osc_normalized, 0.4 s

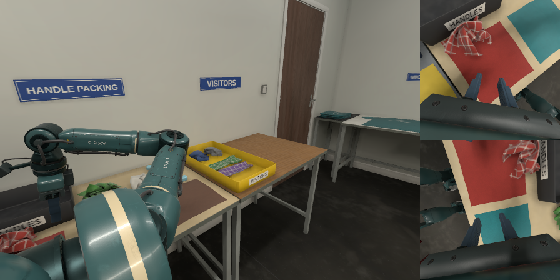R 414 -124 962, 7 12 -99, 100 -1 7, 41. L 426 75 910, 31 -35 -89, -74 -67 1, 36. Base. Camera -183 -186 1287, 75 -59 -30, -63 -78 -2

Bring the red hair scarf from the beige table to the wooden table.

[0.000, 0.000, 0.000, 0.000, 0.000, 0.000, 0.26, 0.040, -0.054, -0.109, -0.112, -0.116, 0.318, 0.35, 0.000, 0.000, 0.000]
